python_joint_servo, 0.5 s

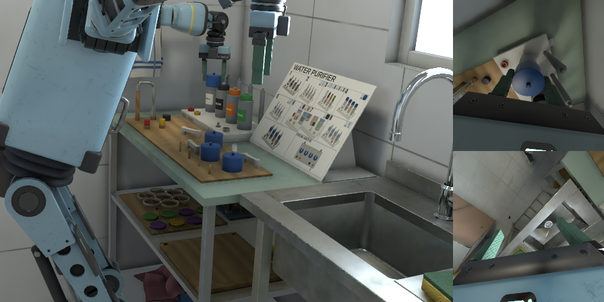R joints 10 110 27 126 -64 91 -112, 333 -371 353, -1 0 -100, 42 91 0, 110. L joints 98 63 -81 40 -92 85 43, 490 681 156, 1 -1 -100, 92 -40 2, 58. Torso joints 462. Base. Camera -36 -1508 543, 25 93 -28, 97 -24 6
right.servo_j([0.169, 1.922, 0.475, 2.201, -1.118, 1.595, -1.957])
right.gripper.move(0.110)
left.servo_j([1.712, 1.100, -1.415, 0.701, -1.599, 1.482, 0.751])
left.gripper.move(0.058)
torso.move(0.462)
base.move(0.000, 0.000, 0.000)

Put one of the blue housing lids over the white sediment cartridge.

right.servo_j([0.166, 1.922, 0.474, 2.200, -1.119, 1.594, -1.958])
left.servo_j([1.729, 1.092, -1.462, 0.703, -1.590, 1.476, -0.317])
left.gripper.move(0.048)
